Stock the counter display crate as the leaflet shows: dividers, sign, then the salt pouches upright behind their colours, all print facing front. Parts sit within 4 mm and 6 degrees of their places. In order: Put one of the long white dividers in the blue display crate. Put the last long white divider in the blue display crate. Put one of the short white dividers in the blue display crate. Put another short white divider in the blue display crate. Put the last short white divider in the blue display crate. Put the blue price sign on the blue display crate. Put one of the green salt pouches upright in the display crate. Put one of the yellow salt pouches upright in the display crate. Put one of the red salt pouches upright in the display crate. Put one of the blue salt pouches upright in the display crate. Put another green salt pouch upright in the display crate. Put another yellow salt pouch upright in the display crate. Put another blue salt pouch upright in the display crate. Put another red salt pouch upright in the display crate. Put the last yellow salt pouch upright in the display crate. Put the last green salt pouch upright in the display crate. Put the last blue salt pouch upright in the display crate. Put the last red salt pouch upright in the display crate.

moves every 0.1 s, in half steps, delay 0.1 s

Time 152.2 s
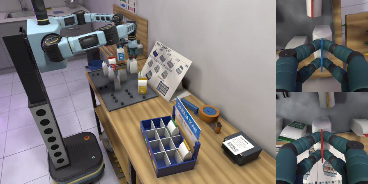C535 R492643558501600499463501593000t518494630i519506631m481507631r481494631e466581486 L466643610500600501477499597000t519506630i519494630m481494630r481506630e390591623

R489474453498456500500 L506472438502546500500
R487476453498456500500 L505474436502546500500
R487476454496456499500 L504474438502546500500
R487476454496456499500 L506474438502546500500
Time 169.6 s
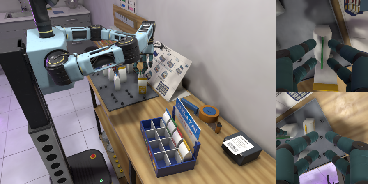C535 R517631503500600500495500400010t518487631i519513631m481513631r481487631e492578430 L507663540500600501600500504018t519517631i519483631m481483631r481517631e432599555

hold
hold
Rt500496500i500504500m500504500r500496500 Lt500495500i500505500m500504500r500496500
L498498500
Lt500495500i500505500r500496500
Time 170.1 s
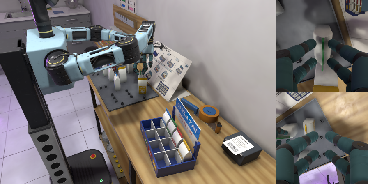C535 R517631503500600500495500400011t518486631i519513631m481514631r481486631e492578430 L506664540500600501600500504016t519516631i519484631m481483631r481517631e431599555

Lt500495500i500506500m500504500r500496500
Lt500495500i500505500m500504500r500496500
Lt500495500i500505500m500504500r500496500
Lt500499500i500506500m500504500r500496500
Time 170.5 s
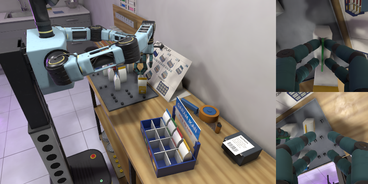C535 R517631503500600500495500400018t518483631i519517631m481517631r481483631e492578430 L507664540500600501600500504002t519509631i519491631m481489631r481511631e431599555

Li500501500m500504501r500496501
Lm500504500r500496500
Lm500505500r500501500
L498498500498502500500t500493497i500511495m500507496r500492496
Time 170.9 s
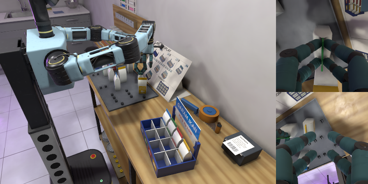C535 R517631503500600500495500400018t518483631i519517631m481517631r481483631e492578430 L507664540500600501600500504002t519509632i519492632m481492631r481509632e431599555

L498492500t500484492i500525487m500521488r500478488
R496502499 L498482502t500476486i500535476m500532477r500466477
R493514507 L495460507t500475485i500536473m500533475r500465474
R487534516 L489438512
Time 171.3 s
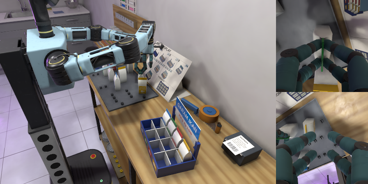C535 R517631503500600500495500400018t518483631i519517631m481517631r481483631e492578430 L507661541500600500600500503000t519507630i519495631m481494630r481507631e431598555

R479564533 L485414524m500533475
R474590548 L481400533
R471606555 L478392540
R469608555 L477390542
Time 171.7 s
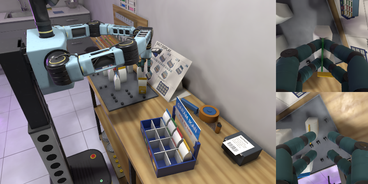C535 R514643509499600499495499400018t518483631i519517631m481517631r481483631e491583435 L505648545501600500600499503000t519507630i519495631m481494630r481507630e429594559

R475588544502500498500 L478392538
R480562531 L481400535
R489532514 L485422525
L489444516
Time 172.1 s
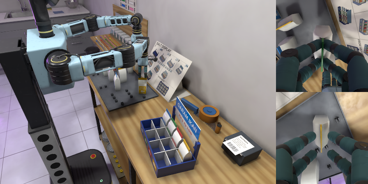C535 R510658517500600499495499400018t518483631i519517631m481517631r481483631e487592444 L501629553501600499600499503000t519507630i519495631m481494630r481507630e425584563

L493470507
R498500498
hold
hold
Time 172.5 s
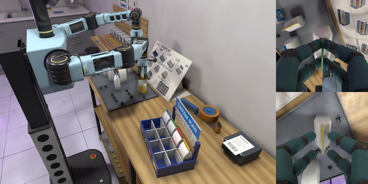C535 R510658517500600500495500400018t518483631i519517631m481517631r481483631e487592444 L500625554500600500600500503000t519507630i519495631m481494630r481507630e425583563

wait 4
R499496496
hold
hold
R497498495
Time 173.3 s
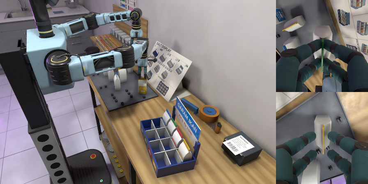C535 R510658517500600500495500400018t518483631i519517631m481517631r481483631e487592444 L500625554500600500600500503000t519507630i519495631m481494630r481507630e425583563

hold
hold
R499510496
R499520494500498500500
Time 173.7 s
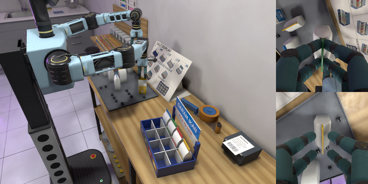C535 R510659517500600500495500400018t518483631i519517631m481517631r481483631e487592444 L500625554500600500600500503000t519507630i519495631m481494630r481507630e425583563

R499528494
R499526494
R497518495
hold
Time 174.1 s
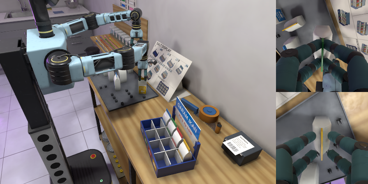C535 R510663517500600500496500400018t518483631i519517631m481517631r481483631e487594444 L500625554500600500600500503000t519507630i519495631m481494630r481507630e425583563

hold
hold
Rt500506500i500496500m500495500r500504500
hold
Rt500506500i500496500r500504500
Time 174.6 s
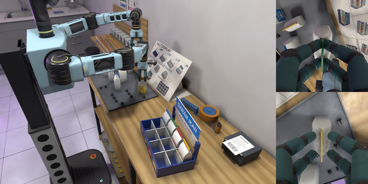C535 R510664517500600500496500400017t518484631i519517631m481517631r481483631e487595444 L500625554500600500600500503000t519507630i519495631m481494630r481507630e425583563

Rt500506499i500496500m500495500r500504500
Rt500506499i500496500m500495500r500504500
Rt500505500i500496500r500504500
Rt500499500i500496500m500495500r500504500
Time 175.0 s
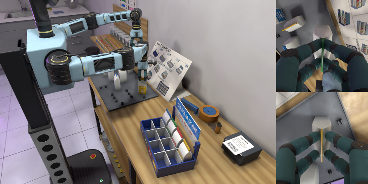C535 R510663517500600500496500400003t518492631i519511631m481510631r481489631e487595444 L500625554500600500600500503000t519507630i519495631m481494630r481507630e425583563

Ri500496500m500500501r500504500
R499500496i500495500m500501500r500504500
R498500498t500501500i500497500m500499500r500500499
R498498498t500510496i500486493m500484492r500514493
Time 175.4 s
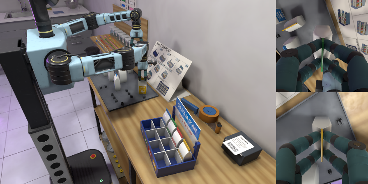C535 R510664517500600500496500400001t518490631i519508631m481509632r481491631e487595444 L500625554500600500600500503000t519507630i519495631m481494630r481507630e425583563

R498490500t500519490i500474483m500471483r500526484
R498480498t500525484i500466473m500464473r500535474
R499454496t500524485i500467474m500466474r500534475 Lt500477486m500533474
R498432489500504500500t500523486i500467475m500466475
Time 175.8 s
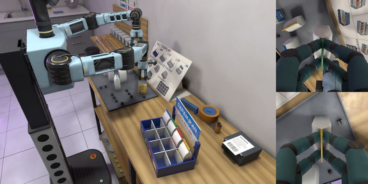C535 R510662517500600500496500400000t518493630i519506630m481506631r481493630e487593444 L500625554500600500600500503000t519507630i519495631m481494630r481507630e425583563

R503418476500512500500r500533476
R509418463500520500500
R519430445500530500500
R526444432500538500500
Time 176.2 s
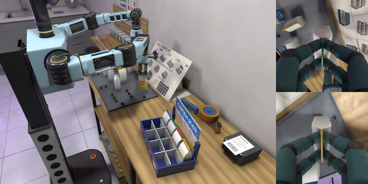C535 R511650514500600500490500400000t518493630i519506630m481506630r481493630e489588440 L500625554500600500600500503000t519507630i519495631m481494630r481507630e425583563

R528452424500544500500 L499498484502496500500
R528454422500546500500 L503498464502490500500
R526454420500546502500 L506498430502480500500
R528454420500546502500 L512498400500470500500
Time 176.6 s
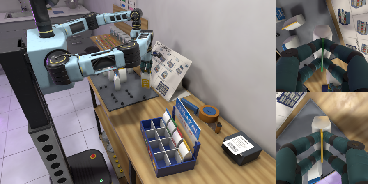C535 R517641501501600501463501407000t518493630i519506630m481506630r481493630e494582425 L501626551500600500600500506000t519507630i519495631m481494630r481507630e426583561

R528454420500544502500 L514500378500462500500
R528456422498544502500 L516502369500460500500
R528456422498544502500 L517502365500458502500
R528456424498546500500 L517502365500458502500
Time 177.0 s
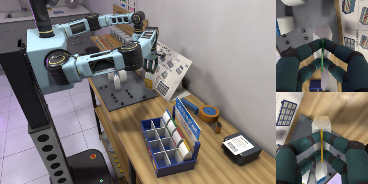C535 R522634489500600501443501418000t518493630i519506630m481506630r481493630e495579416 L504626533500600501597500525000t519507630i519495631m481494630r481507630e431583555

R525456425500544500500 L516500369500460500500
R524458431500542500500e495478456 L513500376500462500500
R517468446500532500500e495484466 L509500402500470500500
R511476464498522500500 L505500434500478500500
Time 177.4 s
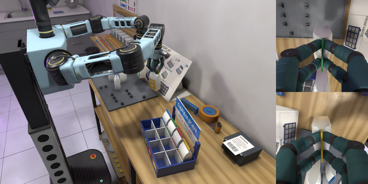C535 R527627476500600501423501436000t518493630i519506630m481506630r481493630e495576406 L508627510498600501588501548000t519507630i519495631m481494630r481507630e439582541

R504486482 L500498467
hold
R496496501500502500500
L496498501498500498500
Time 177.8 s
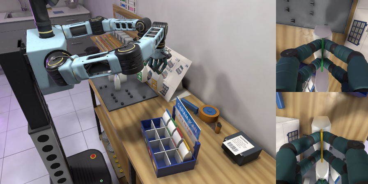C535 R529624471500600500417500444000t518493630i519506630m481506630r481493630e494575403 L509627501498600501583501556000t519507630i519495631m481494630r481507630e441582534

R496496499500500500500
hold
hold
hold
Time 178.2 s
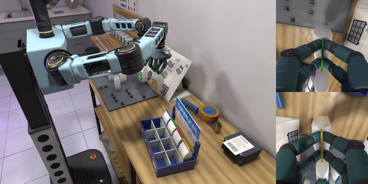C535 R529624471500600500417500444000t518493630i519506630m481506630r481493630e494575403 L509627501499600500582501557000t519507630i519495631m481494630r481507630e441582535

hold
R493498503 L493496503
R493498505 L493496505
hold
R495496505
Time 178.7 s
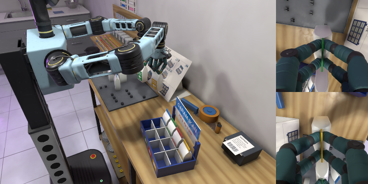C535 R529624472500600500417500444000t518493630i519506630m481506630r481493630e494575403 L509627501499600500583501556000t519507630i519495631m481494630r481507630e441582535

hold
R496496501
L494498501
B500499499
B499491491
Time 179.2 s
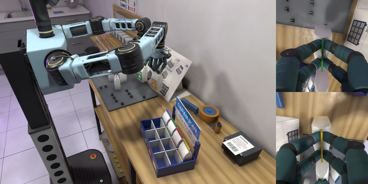C535 R529624472500600500417500444000t518493630i519506630m481506630r481493630e494575403 L509627501499600500583501556000t519507630i519495631m481494630r481507630e441582535

B498477477
B496464464
B495456456
B495455455
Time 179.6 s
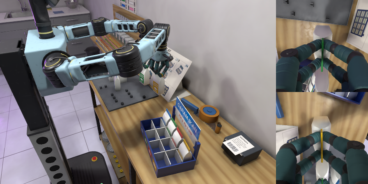C535 R532624459500600499414500449000t518493630i519506630m481506630r481493630e494575389 L514627489499600499586501552000t519507630i519495631m481494630r481507630e449582524

B496461461
B497473473
B498487486
Lt500478487 B500490489
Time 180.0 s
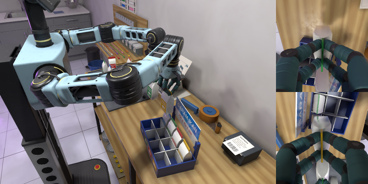C535 R537625421500600501409500460000t518493630i519506630m481506630r481493630e491575361 L523627453499600501591501541000t519507630i519495631m481494630r481507630e462582501

B503480480
B504466466
B504457456
L502498468504500501500 B504454454
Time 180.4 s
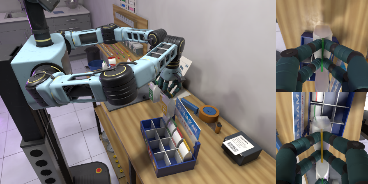C535 R538624413500600499407500464000t518493630i519506630m481506630r481493630e490575349 L526627446499600499593501536000t519507630i519495631m481494630r481507630e468582490

B504459460
L491494515 B503471471
B501487486
Ri500468476m500466474
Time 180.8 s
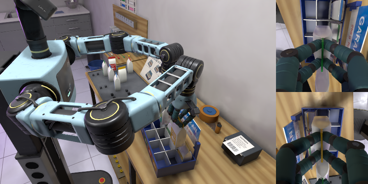C535 R541625372500600501403500476000t518493630i519506630m481506630r481493630e486574322 L533627406499600502597501525000t519507630i519495631m481494630r481507630e481582465

hold
hold
hold
hold
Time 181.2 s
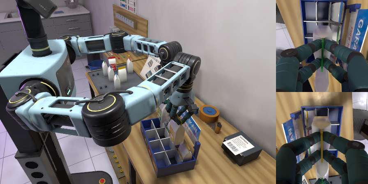C535 R541624377500600499403500476000t518493630i519506630m481506630r481493630e486575322 L532627411499600500597501525000t519507630i519495631m481494630r481507630e480582465

hold
hold
hold
hold
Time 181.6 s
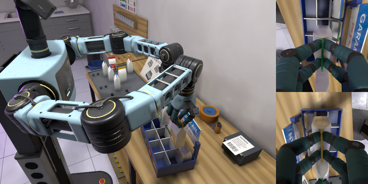C535 R541624375500600500403500476000t518493630i519506630m481506630r481493630e485575322 L533627409499600501597501525000t519507630i519495631m481494630r481507630e480582464

hold
hold
R496514499 L496512499
R498536502500500502500 L496530501
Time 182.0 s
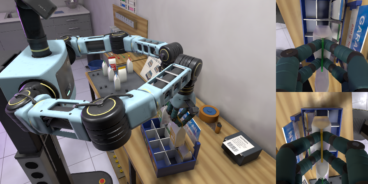C535 R541624375500600500403500476000t518493630i519506630m481506630r481493630e485575322 L533627409499600501597501525000t519507630i519495631m481494630r481507630e480582464

R498574502499500504500 L497564504
R500600502 L498588502
R498600500 L498588502
R496578499 L496568501
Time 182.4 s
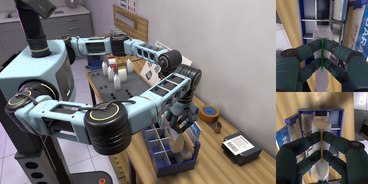C535 R541635375498600500403498476000t518493630i519506630m481506630r481493630e486579322 L533637409498600501597501525000t519507630i519495631m481494630r481507630e481587465

R494542499 L496536501
R494516501500500500500
hold
L495496503
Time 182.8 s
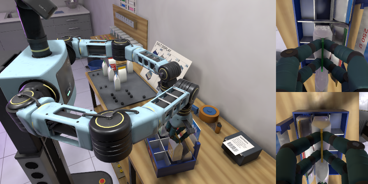C535 R541646374498600500403498476000t518493630i519506630m481506630r481493630e487584322 L533646409499600501597501525000t519507630i519495631m481494630r481507630e481591465

hold
R498498502
R497500504 L497500504498500498500
R495508505500502500500 L497508505
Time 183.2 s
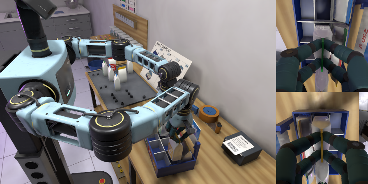C535 R541646375498600500403498476000t518493630i519506630m481506630r481493630e487584322 L533646409499600501597501525000t519507630i519495631m481494630r481507630e481591465

R497530505 L496532507
R497556505 L495558505
R497574504 L495574503
R497576504502500500500 L498574502
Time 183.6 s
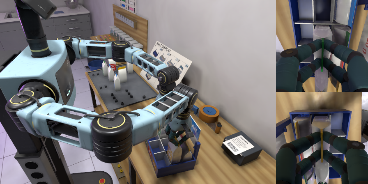C535 R541653375497600500403497477000t518493630i519506630m481506630r481493630e487586323 L533653410499600500597501525000t519507630i519495631m481494630r481507630e481594466

R496558501 L498556502
R496534501 L495534503
R496514501 L495514503
hold
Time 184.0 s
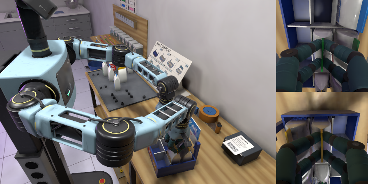C535 R541663375497600501403497477000t518494630i519506630m481506630r481493630e488591323 L533663409499600500597501525000t519507630i519495631m481494630r481507630e480599465

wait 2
Rt500517490i500475483m500472481r500526483 Lt500483492i500529481m500527482r500473482
Rt500506497i500491495m500490495r500510495 L498496502t500494498i500511495m500510495r500490495
R498498502t500499500i500501500m500501500r500499500 Lt500501500i500499500m500499500r500501500
R498496502t500497500i500503500m500503500r500497500 L498494502t500503500i500497500m500497500r500503500
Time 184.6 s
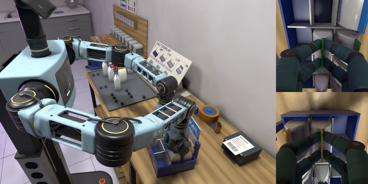C535 R541663375497600501403497477000t518493630i519507630m481506631r481493630e488591324 L533663410500600500597500525000t519508631i519495631m481494630r481507631e480599465

R498488502t500495500i500504500m500505500r500495500 L498486502t500505500i500495500m500495500r500505500
R495476503t500491500i500509500m500509499r500491500 L497474505t500509500i500489500m500491500r500509500
R489456512498502500500t500492501m500509500 L493456517500496500500t500507500i500490500
R480442529498504500500t500495501m500506500r500495501 L489442535500488500500t500504500i500493500r500505500
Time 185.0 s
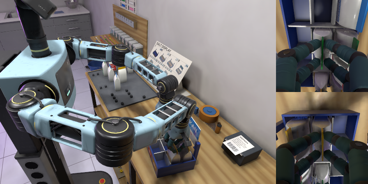C535 R541662375497600501403497477007t518488630i519511631m481511631r481488630e488591323 L533661410500600500597500525008t519513631i519489631m481489631r481512631e480598465

R461448562500510500500e508474520 L483448572500476500500
R445464593500514498500e512474533 L476464609500464500500
R429482618500518498500e518482551 L470482641500454500500
R421494631498520498500 L467494656500448502500i500501500
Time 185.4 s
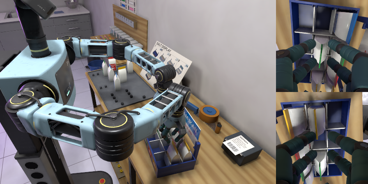C535 R536653384498600501402498482018t518483631i519517631m481517631r481483631e489586325 L531653419500600501593499536019t519517631i519482631m481483631r481517631e480594478

R416498636500522500500 L466500660500446502500
R416502636500522500500 L464502660500444502500
R416502634500522500500 L464502658502444502500
R416502632500522498500 L464502658502444502500
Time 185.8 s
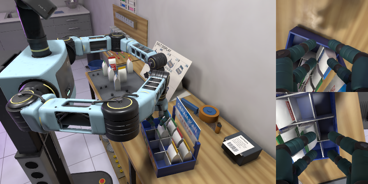C535 R520653410499600500400499496018t518483631i519517631m481517631r481483631e493584342 L524652450501600500574499567018t519517631i519483631m481483631r481517631e468594507

R419502631500522498500 L464502658502446502500
R423502621500520498500 L464500658500446502500
R438500596502516500500 L466500658500446502500
R456500565502510500500 L467500656502446502500
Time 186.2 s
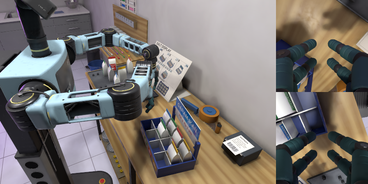C535 R508653430500600499400500508018t518483631i519517631m481517631r481483631e493585356 L519652474501600500552500585018t519517631i519483631m481483631r481517631e457594520

R477500532 L468500651502446502500
R490500510 L468500640502450500500
L474500611502460500500
L482500580502472500500
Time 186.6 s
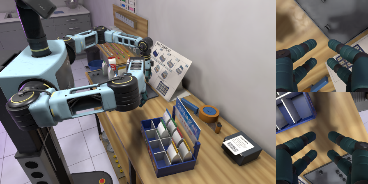C535 R502653439500600499401500512018t518483631i519517631m481517631r481483631e492585364 L513653501500600499522501597018t519517631i519483631m481483631r481517631e442594530

L490500541
L494498517502494500500
L498498502
hold
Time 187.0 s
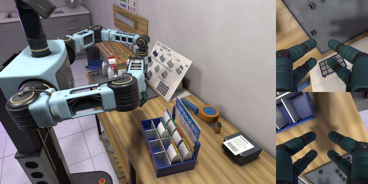C535 R502653439500600500401500512018t518483631i519517631m481517631r481483631e492585364 L511653512500600500510500599018t519517631i519483631m481483631r481517631e437594532

hold
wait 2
R499498496 L499498496
R499500494 L500498492
hold
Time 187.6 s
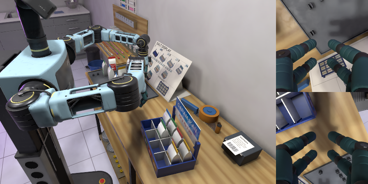C535 R502653438500600500401500512018t518483631i519517631m481517631r481483631e492585363 L511653512500600500510500599018t519517631i519483631m481483631r481517631e437594532

hold
hold
hold
B499503503
B498513510
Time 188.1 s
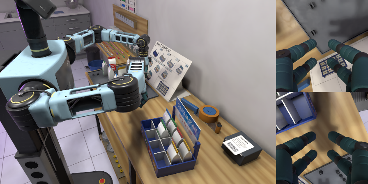C535 R502654438500600500401500512018t518483631i519517631m481517631r481483631e492585363 L511653511500600500510500599018t519517631i519483631m481483631r481517631e437594532

B496526521
B494538530
B492546537
B491549539
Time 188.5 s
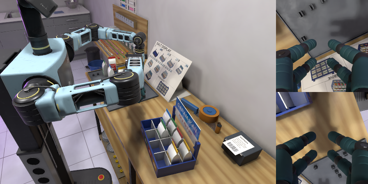C535 R497654455500600500400500506018t518483631i519517631m481517631r481483631e491585385 L501653529500600501504499600018t519517631i519483631m481483631r481517631e422594548

B491546537
B493537530
B496526521
R503498484 B498513510
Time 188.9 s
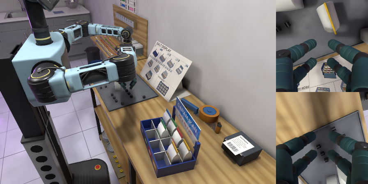C535 R485653484500600499400500496018t518483631i519517631m481517631r481483631e488585408 L482653557500600500494500600018t519517631i519483631m481483631r481517631e405594565

B500509507
B501516514
B501530525
B500541533
